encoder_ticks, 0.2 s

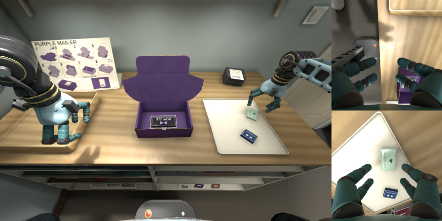R joints 105 58 -114 64 -77 84 -52, 540 -460 88, -1 1 -100, -56 -83 -1, 63, tips 19 -40 131, 19 39 131, -19 39 131, -19 -39 131. L joints 96 79 -72 133 -72 106 57, 330 268 192, 0 0 -100, 100 0 0, 36, tips 19 26 111, 19 -26 111, -19 -26 111, -19 26 111. Torso joints 653. Base. Head 0 49. Camera 132 -1 511, 66 0 -75, 0 -100 0
3246,2708,755,2776,1167,3007,1451,63,19,-40,131,19,39,131,-19,39,131,-19,-39,131,3138,2941,1232,3566,1228,3257,2702,36,19,26,111,19,-26,111,-19,-26,111,-19,26,111,653,0,0,2048,2048,2602

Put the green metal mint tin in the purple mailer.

3232,2710,752,2779,1159,2985,1450,63,19,-40,131,19,40,131,-19,39,131,-19,-40,131,3138,2942,1232,3566,1229,3257,2702,36,19,27,111,19,-27,111,-19,-27,111,-19,26,110,653,0,0,2048,2047,2600
